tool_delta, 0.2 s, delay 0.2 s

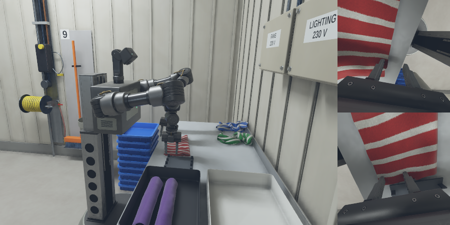R 23 542 1166, 0 100 0, 100 0 -9, 50. L -17 524 1387, -20 98 3, -98 -20 8, 50. Base. Camera 558, 0 25 97, 100 -1 0

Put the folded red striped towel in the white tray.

R500500502500500500500 L491490477505500498500
